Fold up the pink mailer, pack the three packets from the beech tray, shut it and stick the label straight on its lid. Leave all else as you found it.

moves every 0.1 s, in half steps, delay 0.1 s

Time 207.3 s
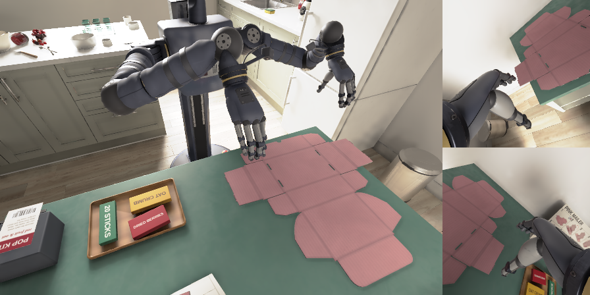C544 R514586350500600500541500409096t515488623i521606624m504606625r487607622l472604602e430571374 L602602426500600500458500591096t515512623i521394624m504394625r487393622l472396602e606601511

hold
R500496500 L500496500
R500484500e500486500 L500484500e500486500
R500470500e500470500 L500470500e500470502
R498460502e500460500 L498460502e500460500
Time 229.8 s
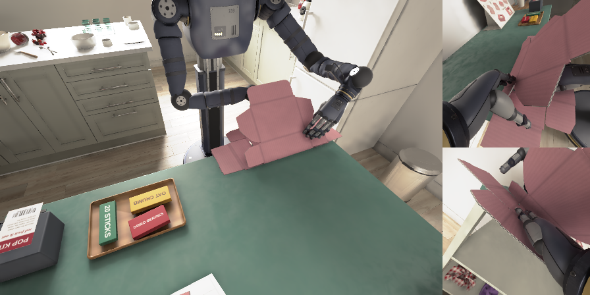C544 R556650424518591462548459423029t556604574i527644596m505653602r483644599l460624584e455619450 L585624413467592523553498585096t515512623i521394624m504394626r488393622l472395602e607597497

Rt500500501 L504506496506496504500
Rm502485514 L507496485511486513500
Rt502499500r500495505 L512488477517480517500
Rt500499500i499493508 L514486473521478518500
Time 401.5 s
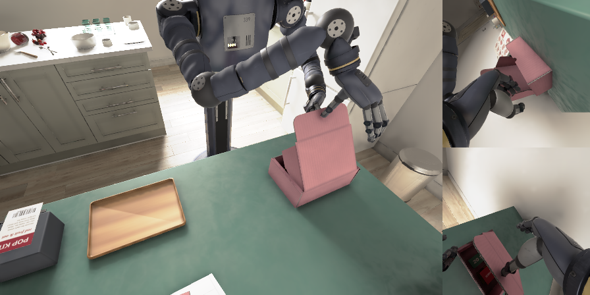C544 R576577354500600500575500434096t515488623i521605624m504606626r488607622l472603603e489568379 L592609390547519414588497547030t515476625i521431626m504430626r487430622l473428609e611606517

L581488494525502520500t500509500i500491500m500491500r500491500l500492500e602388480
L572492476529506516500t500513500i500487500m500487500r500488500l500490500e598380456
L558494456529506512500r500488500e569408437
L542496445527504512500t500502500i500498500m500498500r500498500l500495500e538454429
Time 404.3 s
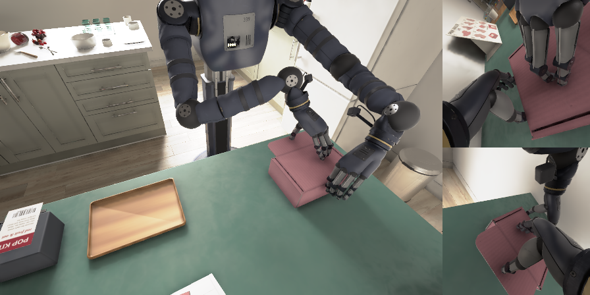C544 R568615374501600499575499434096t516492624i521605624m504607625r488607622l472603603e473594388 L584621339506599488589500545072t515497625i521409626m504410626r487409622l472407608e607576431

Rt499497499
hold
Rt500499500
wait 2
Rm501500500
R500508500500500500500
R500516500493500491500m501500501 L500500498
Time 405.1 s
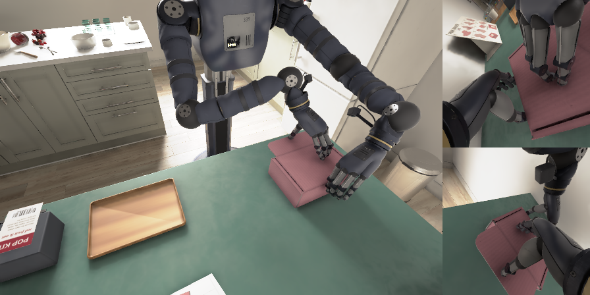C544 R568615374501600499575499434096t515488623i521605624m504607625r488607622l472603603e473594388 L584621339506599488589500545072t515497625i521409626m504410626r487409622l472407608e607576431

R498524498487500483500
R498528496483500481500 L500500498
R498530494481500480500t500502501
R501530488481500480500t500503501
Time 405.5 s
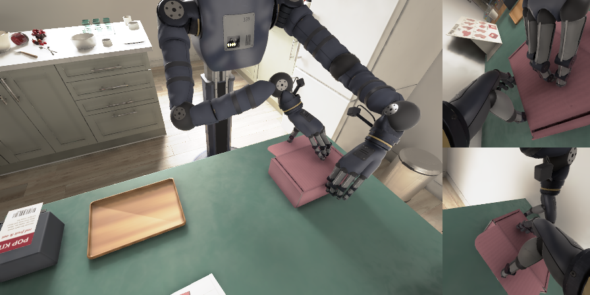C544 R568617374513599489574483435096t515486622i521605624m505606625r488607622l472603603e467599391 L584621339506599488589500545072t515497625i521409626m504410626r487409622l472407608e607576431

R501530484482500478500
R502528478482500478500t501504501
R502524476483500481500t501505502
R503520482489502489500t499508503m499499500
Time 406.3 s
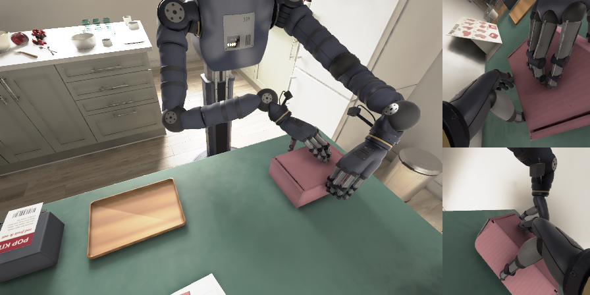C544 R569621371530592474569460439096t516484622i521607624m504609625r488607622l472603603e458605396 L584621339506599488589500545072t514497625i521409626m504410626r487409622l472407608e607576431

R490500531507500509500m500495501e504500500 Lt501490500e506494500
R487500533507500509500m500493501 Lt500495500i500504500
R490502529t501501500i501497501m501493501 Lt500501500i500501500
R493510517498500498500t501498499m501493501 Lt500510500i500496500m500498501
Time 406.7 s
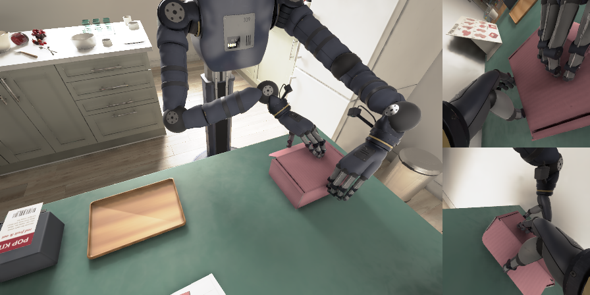C544 R566620377523595479571469437096t514496625i521607624m503610625r488607622l472603603e460604395 L584621339506599488589500545060t515487625i521413626m504412625r487409622l472407608e608575431

R496514506493500491500t501496499m501493501
R498512502t501495499m501492501 Lm500498500
Rt500496499i500497501
Rt500497499m501492501
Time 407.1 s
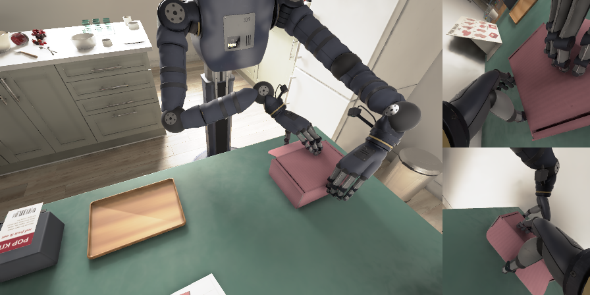C544 R565621379527593476570463438096t515492624i522607624m504609624r488607622l472603603e457607398 L584621339506599488589500545072t515497625i521409626m504410626r487409622l472407608e608575431

Rt500497499m501492502
Rm501491502
Ri499497501
hold
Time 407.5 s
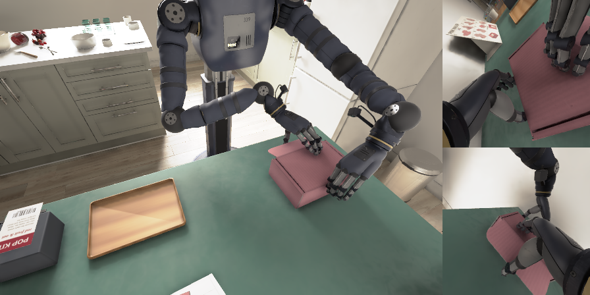C544 R565621379528593475569463438096t515488623i521606624m504608625r488607622l472603603e457607398 L584621339506599488589500545073t515497625i521409626m504409625r487409622l472407608e608575431

Rm501491502
Ri500497501
R498508502m501490502
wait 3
Ri500496501m501489502
hold
Ri500495501
Ri500495501
Ri500494501m501489501
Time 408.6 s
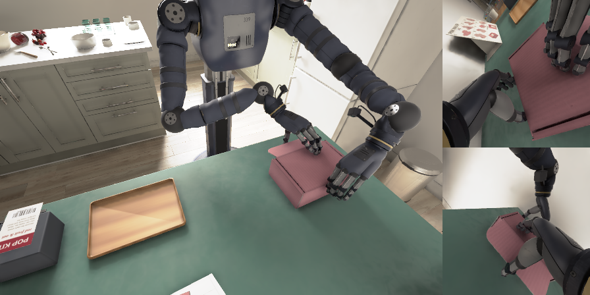C544 R565620379528593475569463438096t515488623i521604624m504607625r488607622l472603603e457607398 L584621339506599488589500545073t515497625i521409626m504409625r487409622l472407608e608575431

Ri500492502
Ri499490503m501489501
Ri499489503
hold
Ri500491502
Ri500491502m501492501
Rm501493501
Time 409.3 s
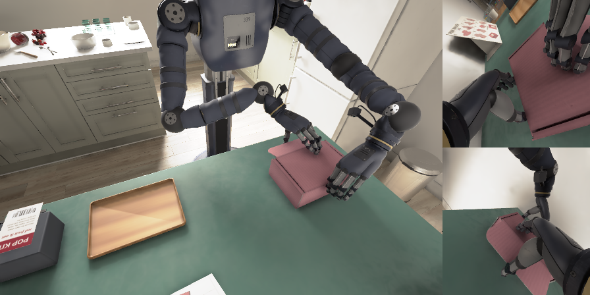C544 R565620379528593475569462439096t515488623i520601625m504604625r488607622l472603603e457607398 L584621339506599488589500545073t515497625i521409626m504409625r487409622l472407608e608575431

hold
Rm500494501
hold
Ri500490502m500495501
hold
Rm500496501
hold
hold
Ri501491502m500497501
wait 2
Rm500498501
R498508496502498502500
R501504492498498498500 L502500502
R501504486491500489500i500491502m500499500 L502500502500498500500
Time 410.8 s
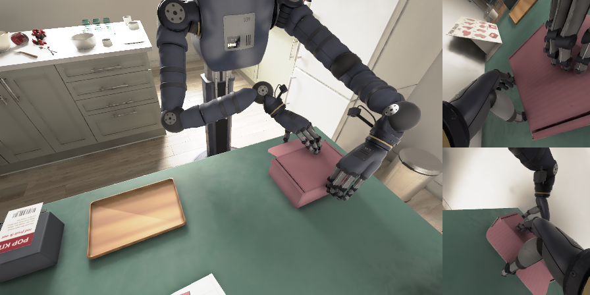C544 R565620379529592475569462439096t515488623i521601626m504604626r488607622l472603603e456607398 L584621339506599488589500545073t515497625i521409626m504409625r487409622l472407608e608575431

R499508484481500480500
R499506482478500476500t499503501m500503499
R500500476478500476500 Li501501499
R504490472483500481500t498506502i499499500
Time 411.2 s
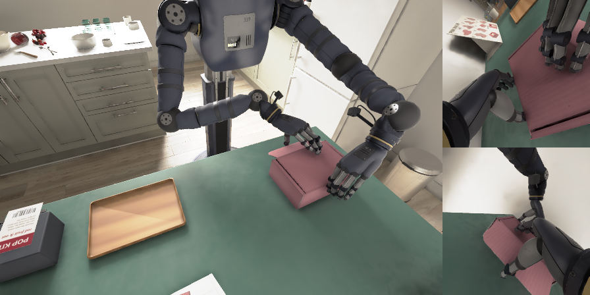C544 R566621376541584465564446445096t516484622i522594627m504604626r488607622l472603603e451610402 L584621339506599488589500546073t515497625i520409626m504409625r487409622l472407608e608575431

R508482469491500489500t498508503e501494492
R513472465502502502500t497510503i499501500e517476465
R517464465513502517500t497511504i499501500e534458445 Li502499500
R518468469520500526500t496511504i499501500e545448437 Lt501500499
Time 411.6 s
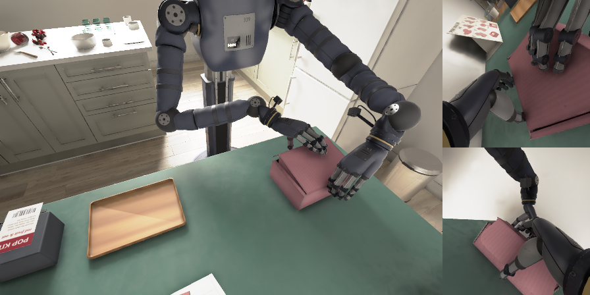C544 R568617370547579460559438448096t517483621i521595627m504606626r488607622l472603603e451609402 L584621339506599488588500547072t514497625i520410625m504409625r487409622l472407608e608575431

R518480475524500528500t496510503i500500499e549446442 Li503499500
R516486475526500530500t498507502i501501500m500499500r500498500l500499500e550448450
R516484473526500530500t498507502 Li503499501
R514486477520498524500l500501500 Lt502501500
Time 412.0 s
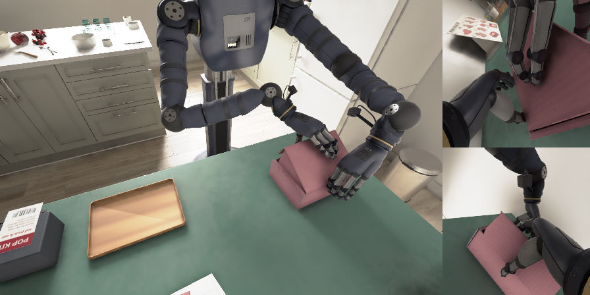C544 R571612366530592474569460439096t516487623i520603625m504606625r488606622l472602603e461599390 L584621339506599488588500547072t514496624i521410625m504409625r487409622l472407608e608575431

Rt498504501i501496501r500498500l499501500
Rt499506502i501495502m500499500r500494500l500498501 Lt501501501i501500500
Rt499507502 Li501500500
Lt501501501
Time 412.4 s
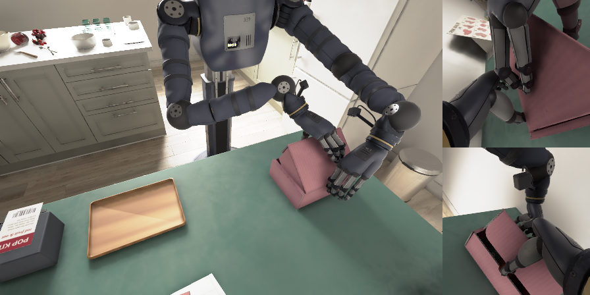C544 R572610363521596482572472437096t516488623i521604625m504605625r488602622l472600604e466594386 L584621339506599488589500547073t515497624i522409626m504409625r487409622l472407608e608575431

R500502498i500494502
R500502494t499505501
R501504492500500502500
R501504490500502500500
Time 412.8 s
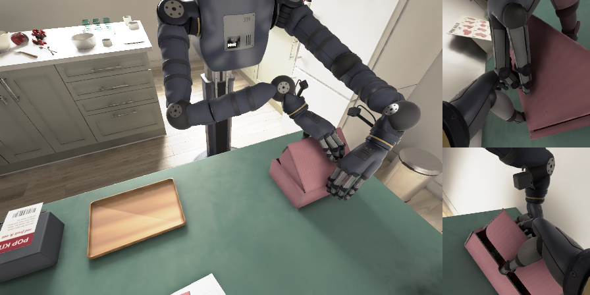C544 R572611363521596482573472437096t516490624i521604625m504604625r488599622l473597606e466593386 L584621339506599488589500546074t515498625i522409626m504409625r487409622l472407608e608575431

R501504490 Lt501499499i500500499
R501504490500500500500t498507502i500493501m500496500r500497500l499500500
R501504490500500502500
R499504492502500504500t498508502r500497500l499499500 Lt501500500
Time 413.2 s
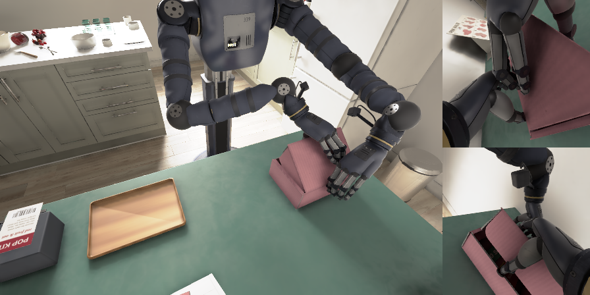C544 R573611362522596481572471437096t517491624i521601626m504603625r488598622l473597606e466594386 L584621339506599488589500546072t515497624i521409625m504409625r487409622l472407608e608575431

R498506494504500506500
R498506496506500506500t498505501i499494501 Li500500501
R498506498507500509500 Lt501501500
R496508500507500509500
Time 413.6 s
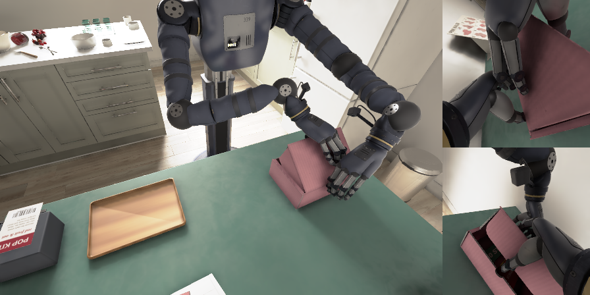C544 R572612361520596483573474436091t517495625i521601625m504600625r488596622l473593608e467593386 L584621339506599488589500546072t515497624i521409625m504409625r487409622l472407608e608575431

R494508502507500509500
R492506503507502509500
R494504504505502508500t498502501i500492502
hold
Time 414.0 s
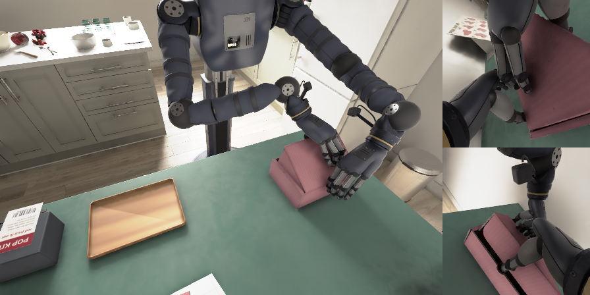C544 R572612362515598487573480435091t517495625i521602625m504600625r488596622l473593608e468592385 L584621339506599488589500546073t515497624i521409626m504409625r487409622l472407608e608575431

Lt501501501
hold
hold
hold
hold
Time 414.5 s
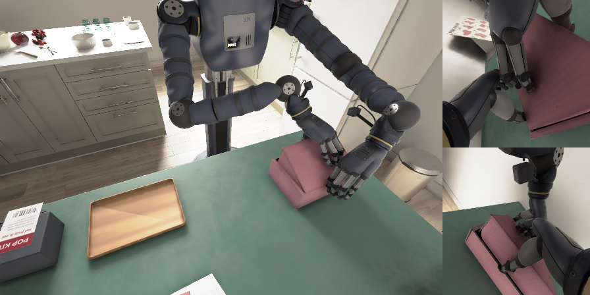C544 R571612362514598488574482435092t516493625i522601625m504600625r488596622l473593608e468592385 L584621339506599488589500546074t516498625i521409626m504409625r487409622l472407608e608575431

R493504510500498500500
R488504519 Lt500499499
R490508521506500506500t500504501i499492501 L498500500
R497514516511500513500
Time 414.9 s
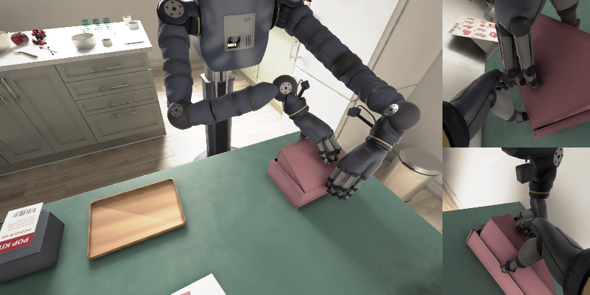C544 R570613365514598488574482435091t516494625i521601625m504600625r488596622l473593608e467593386 L584621339506599488589500546073t516497625i521409626m504409625r487409622l472407608e608575431

R502520506511498513500t499507501m500498500r500498500l500502499 Lt499500500
R504524500511498513500t499508501i501494501m500497500
R504520498t499509501i501494501
Rt498511501i501493501m501495501r500498500l499502499
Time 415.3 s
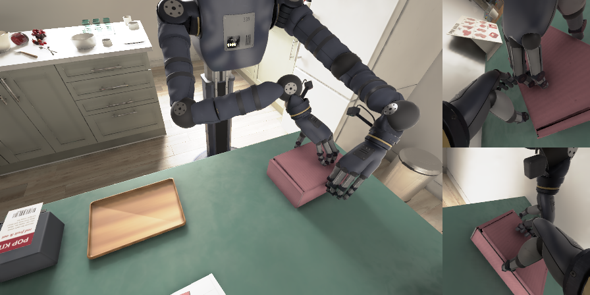C544 R570616366506600494575491434087t517496625i520597625m503601624r488594622l473592608e470592385 L584621339506599488589500546073t515497624i521409626m504409625r487409622l472407608e608575431

Rt498512502i500493501
R502506500t499513502i500492501m501494501l499502499 L504498496
R500470500e509476487 L515478489
R494434498 L525456484
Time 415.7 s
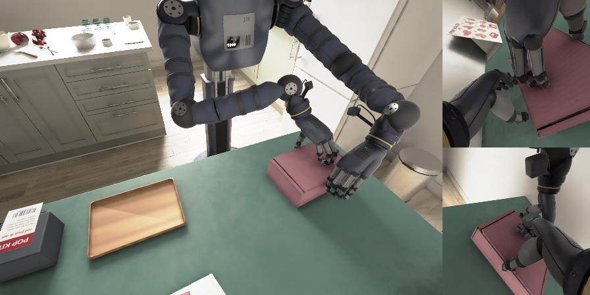C544 R569615367506600495575492434081t516500626i520593626m504598625r488592622l473590609e470592385 L584620339506599488589500546073t515497624i521409626m504409625r487409622l472407608e608575431

R455442488499498492500t499507500i500496500m500497500r499499500l499502499 L525446492
R411476483494496479500t499505499 L518446503
R411492485493496481500t499490498i501501499m500495500r500496500l499496500 L510456507
R452496492497498492500t500497498i501494499m500488500r500488500l499490500
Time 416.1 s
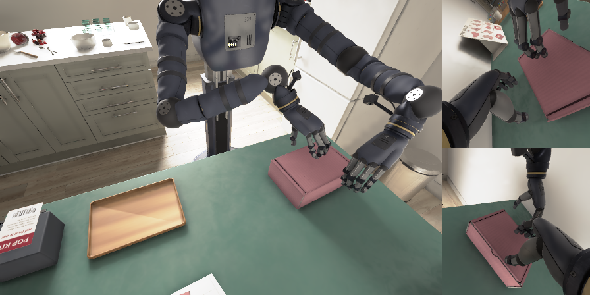C544 R558606363515599492575484436064t515511626i520587626m504593625r487591622l473589609e459590383 L590609338506599488589500546073t515497624i521409626m504409625r487409622l472407608e609569430

Rt500501498i500492499m500488500r500488500 L504498500
Rt500507499i500489500m500488500r500488500l500494498
R506500500500500500500t500510500i500488500m500488500r500488500l500492499
Rt500511500i500488500m500488500r500488500l500490500
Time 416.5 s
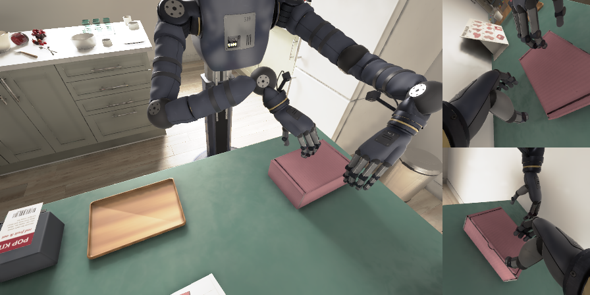C544 R555606363516598492575482437052t515511624i521577625m504579625r487577622l473578609e452591384 L590608338506599488589500546073t515497624i521409626m504409625r487409622l472407608e610568430

Rt500511500i500495500m500489500r500494500l500495500
R498500500t500511500i500495500m500495500r500496500l500496500
Rt500501500i500498500m500499500
R502500500t500506498i500493499m500497499
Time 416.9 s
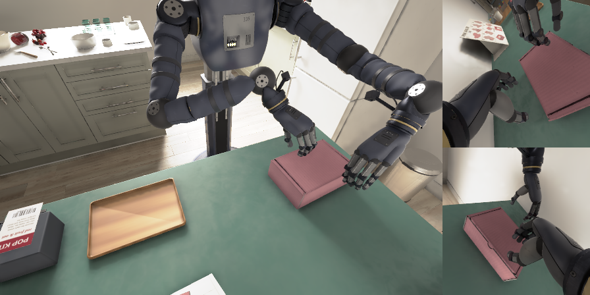C544 R555606363517598491575482437028t515524625i521568625m504567625r487567622l473569609e452591384 L590608338506599488589500546073t515497624i521409626m504409625r487409622l472407608e610568430

R498500500t500501500i500499500m500499500 L500498500
R472498496498498494500t500506499i500498499m500499499 L504486502
R440498491495498486500t500499500i500502500m500500501 L508472507t500497500i500501500m500503500r500502500l500502501
R413498485491498481500t500501500i500499500m500499500 L475470514492506499500t500489500i500509500m500511500r500511500l500510501
